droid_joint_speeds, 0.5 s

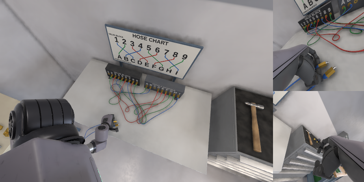R joints -25 15 140 0 -50 0, 406 -311 296, 48 -15 -87, 87 20 45, 12, tips 16 27 109, 23 66 110, 5 44 74, -11 40 66, -27 37 59. L joints -46 -3 98 -53 -42 105, 142 325 -3, 11 -5 -99, -38 -93 0, 2, tips 15 -33 107, 22 -56 109, 5 -43 72, -11 -40 63, -27 -38 57. Torso joints 601. Base. Head 59 62. Camera 193 55 896, 24 40 -88, 86 -51 0

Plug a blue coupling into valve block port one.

[0.00, 0.00, 0.00, 0.00, 0.00, 0.00, 0.87, 0.000, 0.000, 0.000, 0.000, 0.000, 0.000, 0.000, 0.000, 0.000, 0.000, 0.000, 0.000, 0.000, 0.000, 0.000, -0.01, 0.00, 0.03, 0.01, -0.01, -0.02, 1.00, 0.000, 0.000, 0.000, 0.000, 0.002, 0.001, 0.000, 0.000, -0.010, 0.000, -0.002, -0.010, 0.000, -0.002, -0.006, 0.000, 0.000, 0.000, 0.000, 0.00, 0.00]
